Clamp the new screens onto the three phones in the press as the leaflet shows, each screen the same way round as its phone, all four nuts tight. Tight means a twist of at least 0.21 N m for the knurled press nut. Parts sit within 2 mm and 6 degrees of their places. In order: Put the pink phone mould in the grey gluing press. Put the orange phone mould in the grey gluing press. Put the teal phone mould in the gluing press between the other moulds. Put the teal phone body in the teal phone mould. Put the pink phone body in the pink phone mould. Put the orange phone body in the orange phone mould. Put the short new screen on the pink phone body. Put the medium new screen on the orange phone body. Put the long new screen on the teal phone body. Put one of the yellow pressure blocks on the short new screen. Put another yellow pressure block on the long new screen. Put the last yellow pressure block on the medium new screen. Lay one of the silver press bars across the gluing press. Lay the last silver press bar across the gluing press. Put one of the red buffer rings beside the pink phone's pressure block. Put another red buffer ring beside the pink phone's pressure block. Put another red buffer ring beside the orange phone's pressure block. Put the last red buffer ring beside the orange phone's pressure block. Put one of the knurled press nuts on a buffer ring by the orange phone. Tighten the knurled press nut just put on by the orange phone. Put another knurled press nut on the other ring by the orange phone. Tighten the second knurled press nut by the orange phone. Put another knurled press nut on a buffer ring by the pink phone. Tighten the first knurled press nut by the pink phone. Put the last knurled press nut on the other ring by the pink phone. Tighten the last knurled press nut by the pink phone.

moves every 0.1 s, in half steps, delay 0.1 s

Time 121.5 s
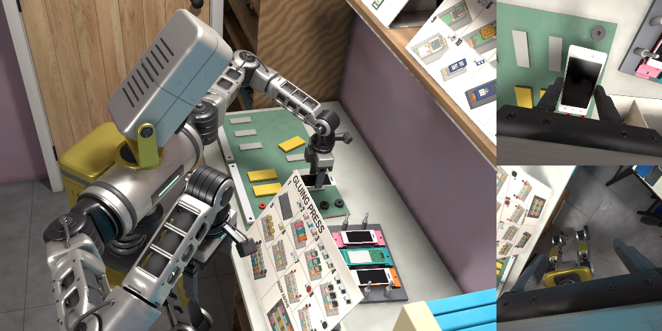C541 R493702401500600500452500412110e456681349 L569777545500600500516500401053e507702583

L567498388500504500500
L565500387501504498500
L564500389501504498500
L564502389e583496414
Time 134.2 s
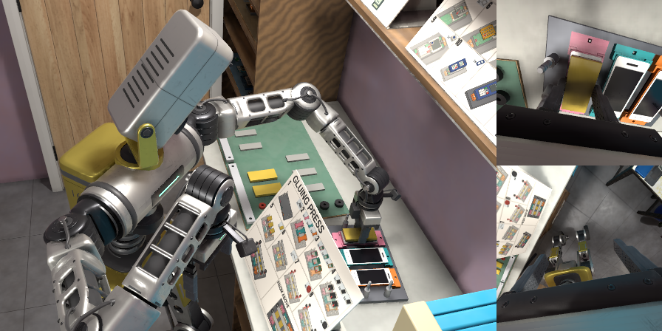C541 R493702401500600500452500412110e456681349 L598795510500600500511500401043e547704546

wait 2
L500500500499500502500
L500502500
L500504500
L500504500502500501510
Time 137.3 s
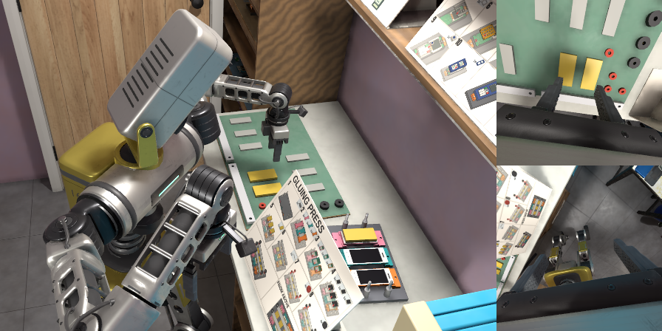C541 R493702401500600500452501412110e456681349 L533773572500600499521500402054e464717584

L475580523502496501500e495458506
L487570513502496501500e517460511
L495554506e524472510
L499538502500498500500e522476509
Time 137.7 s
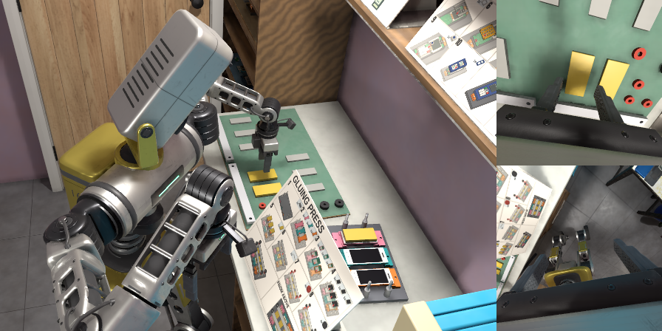C541 R493702401500600500452501412110e456681349 L528790577499600500524500403054e461709584

L500520500e515486505
Le504494502
hold
hold
L500510500
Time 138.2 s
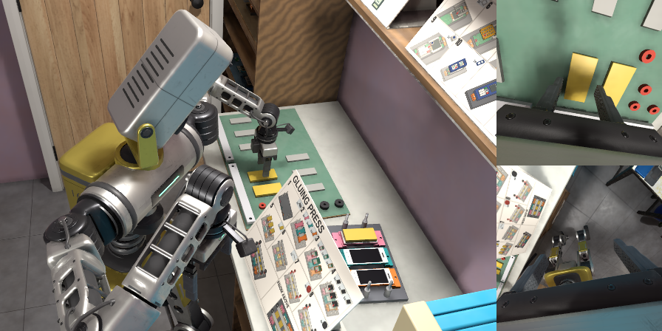C541 R493702401500600500452501412110e456681349 L528794577500600500524500403054e464706585

L498522499
L500530500
L500530500
L500524500
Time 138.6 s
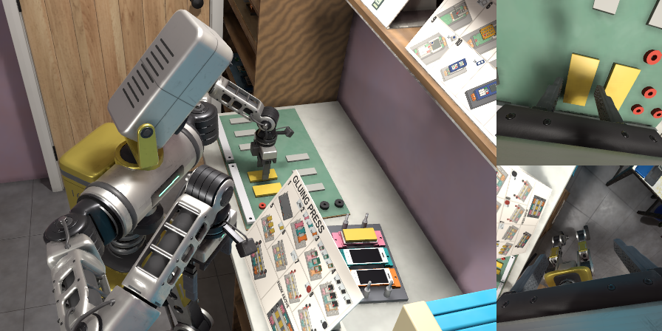C541 R493702401500600500452501412110e456681349 L528798577500600500524500403054e466707586

L500516500
hold
L500502500
hold
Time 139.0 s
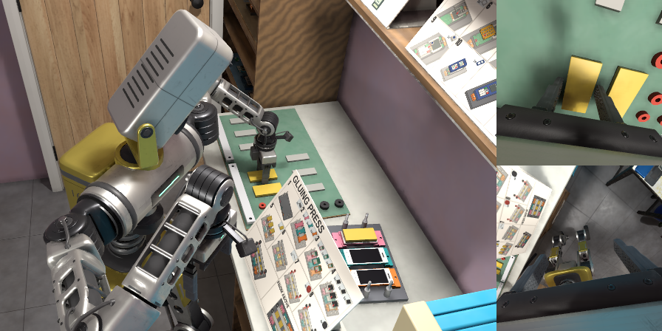C541 R493702401500600500452501412110e456681349 L528801577500600500524500403054e467708586

L500500500501498498481
hold
L498500499500500500500
hold
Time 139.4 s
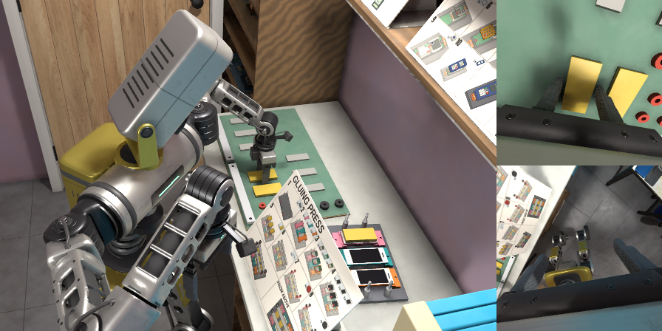C541 R493702401500600500452501412110e456681349 L528801577500600500525500403054e467708586

L500500500
hold
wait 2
L500478500e487496498
L501452498e479490496
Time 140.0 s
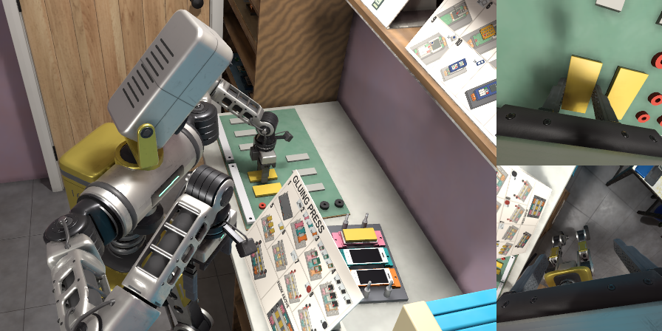C541 R493702401500600500452501412110e456681349 L528801577500600500525500403043e467708586

L505426494500502500500e481478497
L519412485e491476500
L548418462499504502500e532488507
L579436436499504502500e576498513
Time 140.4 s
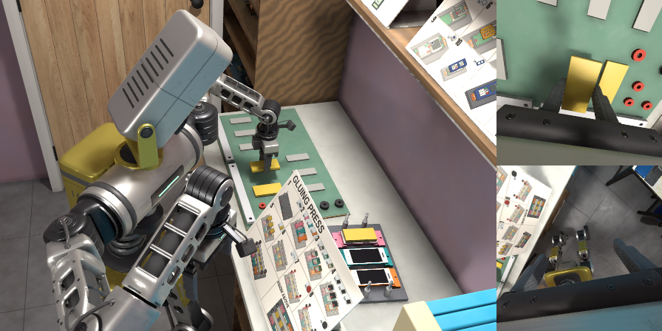C541 R493702401500600500452500412110e456681349 L530787575501600500524500403043e463705585

L597460421500504500500e608504512
L603480415500504500500e626506503
L603492410500504500500
L600498407500504500500
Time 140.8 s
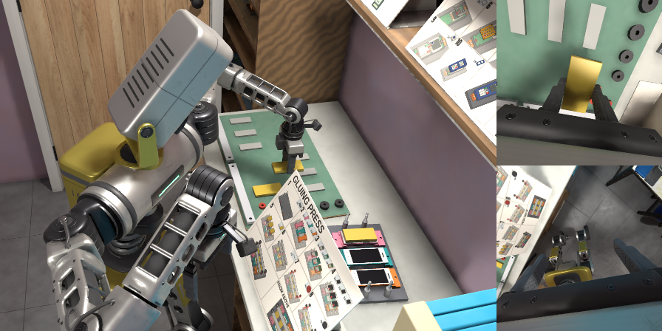C541 R493702401500600500452500412110e456681349 L549777560500600500521500402043e484705587

L596500402499504497500
L592500401499506497500
L588498396
L583498392500504500500
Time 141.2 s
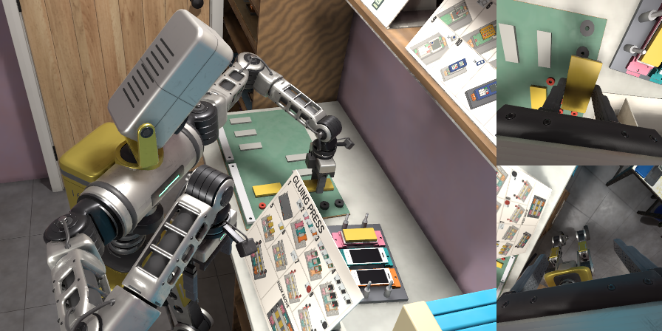C541 R493702401500600500452500412110e456681349 L570777539500600500518500402043e513703580

L577500386501504498500
Re498500499 L571500384499504497500e595488409
L569502385498506499500
L568506386
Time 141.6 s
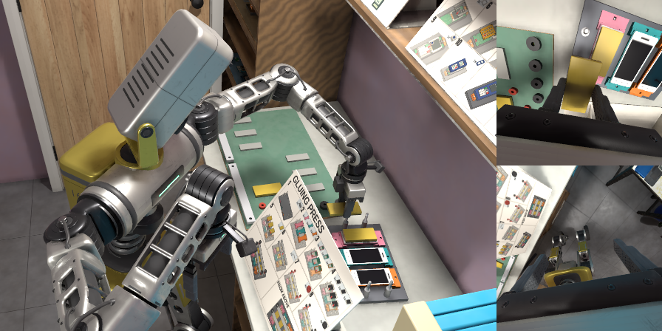C541 R493702401500600500452500412110e456681349 L586777515500600500515500401043e537701562

L557524399500504500500
L546540422501504498500
L526556457
L509566487
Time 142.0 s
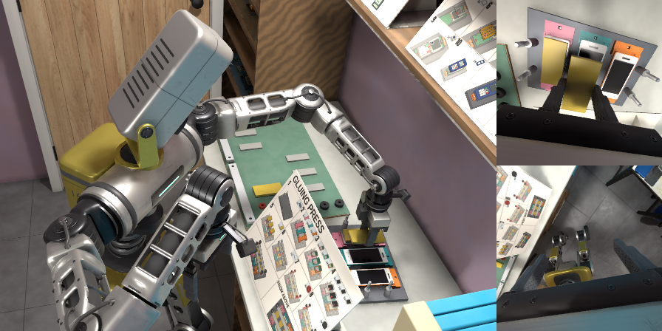C541 R493702400500600500452500412110e456681349 L599782493500600501512501401043e550703540

L501560503
L498542504
L499522502
hold
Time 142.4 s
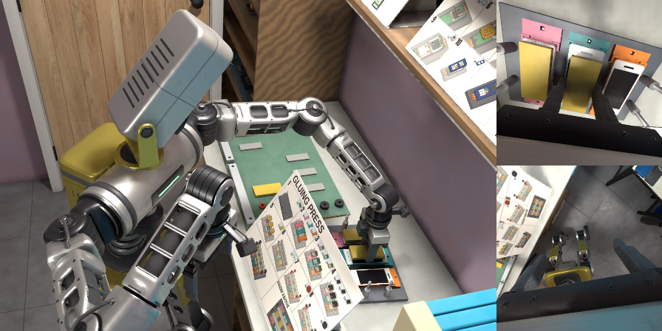C541 R493702401500600500452500412110e456681349 L600794492500600500511500401043e551709536

hold
hold
L500500500
L500502500499502502500
L500504500
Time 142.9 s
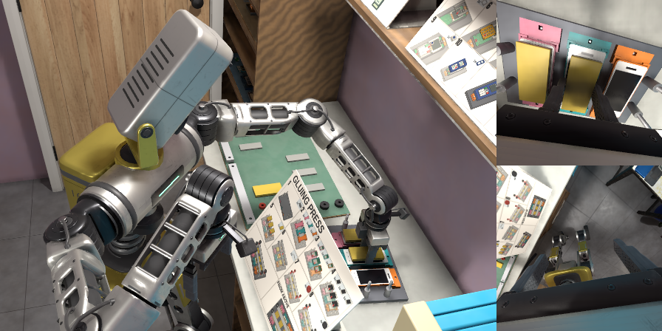C541 R493702401500600500452501412110e456681349 L600795492500600500511500401043e551709535

L500504500500500500510
L498504499500500500507
hold
L500500500
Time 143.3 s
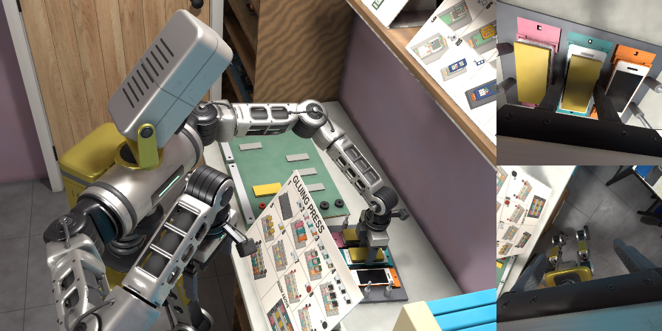C541 R493702401500600500452501412110e456681349 L600796492500600500511500401050e551710535

hold
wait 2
L500478500
L500454500500500500504
L500426500
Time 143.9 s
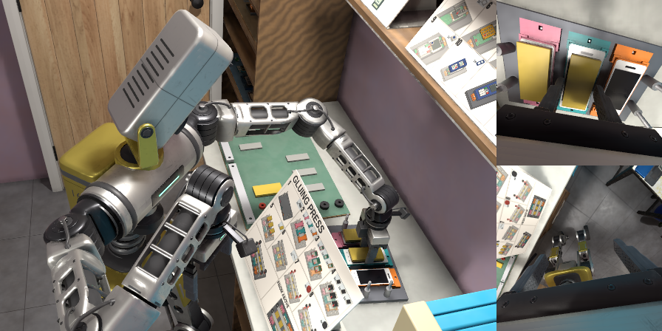C541 R493702401500600500452500412110e456681349 L600793492500600500510500401050e551709535

L498408504500498500500
Re500500500 L492390512e488448534
L481382524500496500500
L461390547
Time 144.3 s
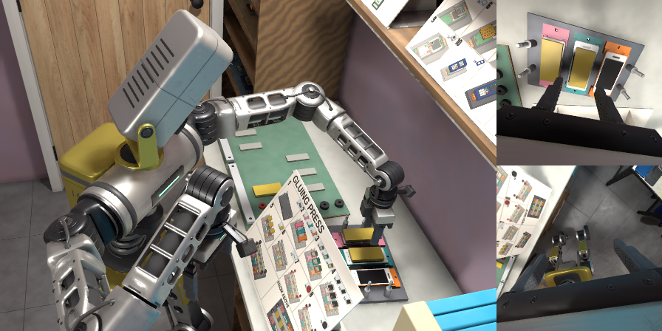C541 R493702401500600500452501412110e456681349 L599772493500600500512500401054e550700541

L443412570501496503500
L429446588501496503500
L420474598
L412492604502496501500
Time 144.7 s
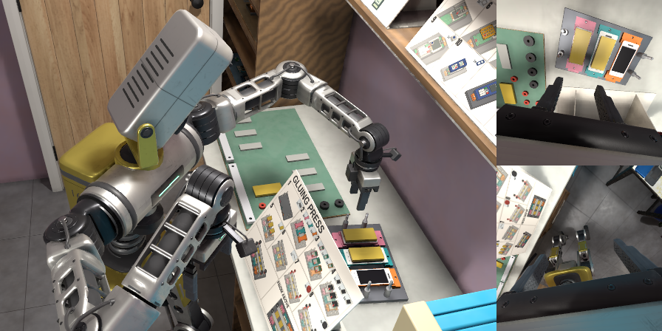C541 R493702401500600501452501412110e456681349 L586755509500600500514500401054e539695559

L411500603
L408502599499496502500
L403502595499496502500
L400502593e373552548
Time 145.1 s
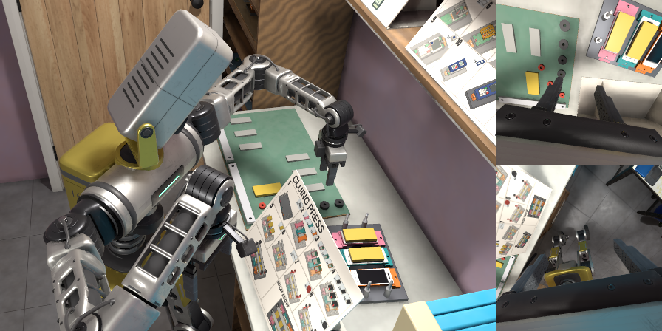C541 R493702401500600501452501412110e456681349 L567755530501600499517499402054e517702578

L399504590502496501500
L400518584
L402538581501496503500e360534506
L419568569501496503500e377526495
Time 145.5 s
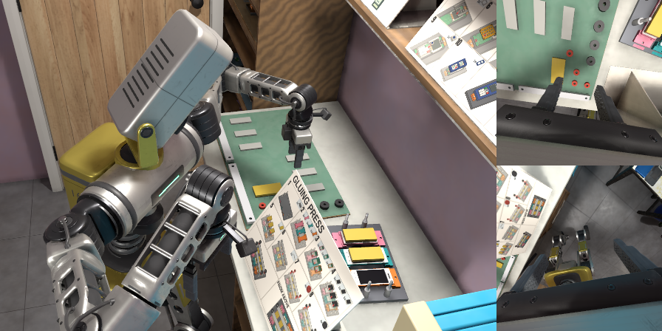C541 R493702401500600501452501412110e456681349 L545757549501600500520500402054e488712586

L436594553e403516488
L458604535502496501500e438508489
L477602520e475496496
L488590510500496500500e501486503
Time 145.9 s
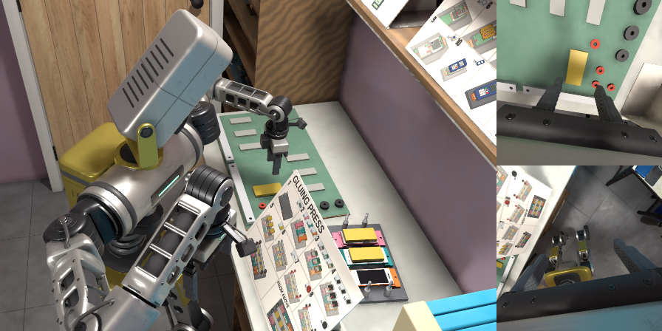C541 R493702401500600500452501412110e456681349 L533777559500600500523500403054e467716584

L493574505e517478506
L496556503500498500500e521478508
L500540500500498500500e520488505
L500520500
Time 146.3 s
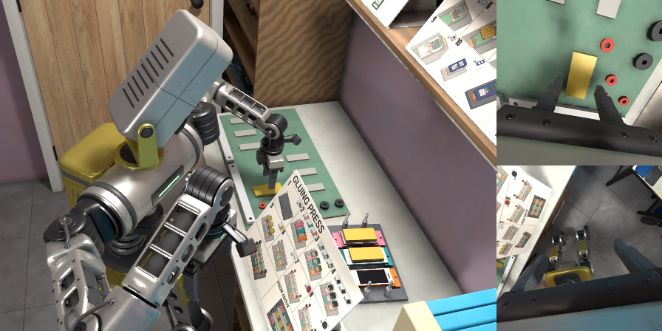C541 R493702401500600500452501412110e456681349 L532792560500600500524500403054e469712586

hold
L500500500
hold
L500502500
L500510500
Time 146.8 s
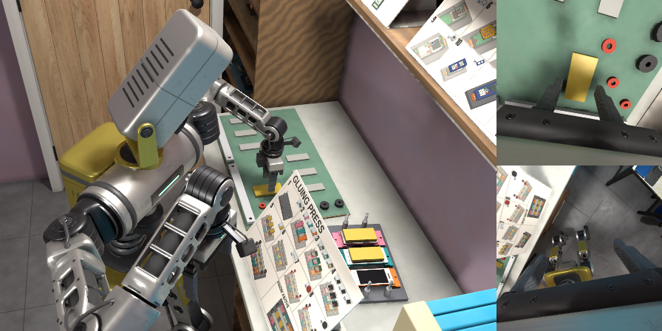C541 R493702401500600500452500412110e456681349 L532794560500600500525500403054e470712586

L500522500
L501530498
L500530500
L500522500
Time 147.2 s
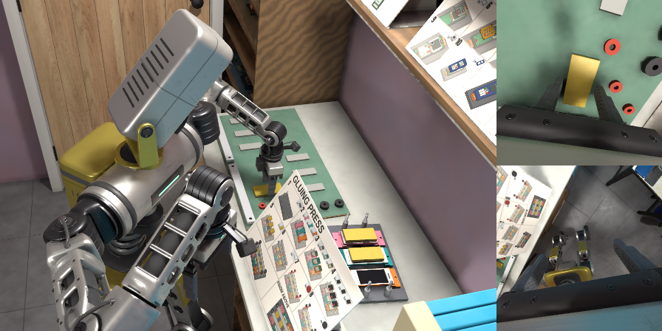C541 R493702401500600500452501412110e456681349 L532799559500600500525500403054e472713586

L500514500
L501508498
hold
hold
